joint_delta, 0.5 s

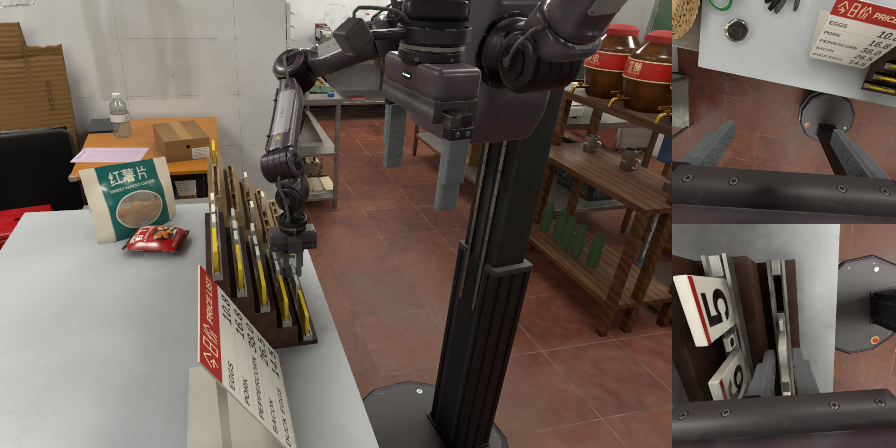R joints 65 30 -113 89 -54 -21 63, 387 -129 62, 0 0 -100, -99 11 0, 19. L joints -3 138 0 101 -75 46 109, 405 454 547, 0 0 -100, 0 -100 0, 110. Torso joints 936. Base. Camera 664 895 743, -31 -83 -46, -94 34 3

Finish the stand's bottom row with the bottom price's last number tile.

R549537509577453506540500 L501500500501500499501500 B500500500
